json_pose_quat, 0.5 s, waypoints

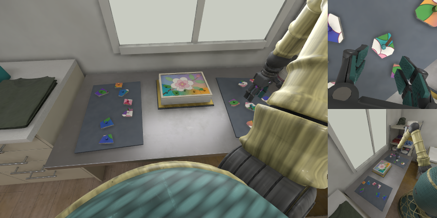R 334 -781 868, -1 0 -100, 16 99 -1, 66. Base. Head -32 50. Camera 116 -41 1430, 55 -34 -77, -52 -85 0
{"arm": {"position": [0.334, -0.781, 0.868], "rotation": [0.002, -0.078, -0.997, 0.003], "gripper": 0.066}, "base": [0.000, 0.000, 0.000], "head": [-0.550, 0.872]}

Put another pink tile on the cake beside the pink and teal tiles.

{"arm": {"position": [0.328, -0.782, 0.820], "gripper": 0.030}}
